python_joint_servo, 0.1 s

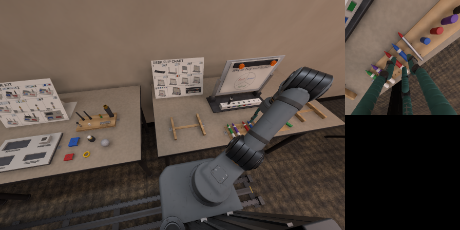R joints 65 -9 37 96 -15 56 110, 349 -469 66, 0 0 -100, -1 -100 0, 37. Torso joints 687. Base. Camera 13 156 733, 60 -11 -79, -17 -98 0
arm.servo_j([1.130, -0.156, 0.642, 1.669, -0.259, 0.973, 1.920])
arm.gripper.move(0.037)
torso.move(0.687)
base.move(0.000, 0.000, 0.000)

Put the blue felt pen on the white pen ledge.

arm.servo_j([1.127, -0.153, 0.666, 1.677, -0.248, 0.936, 1.930])
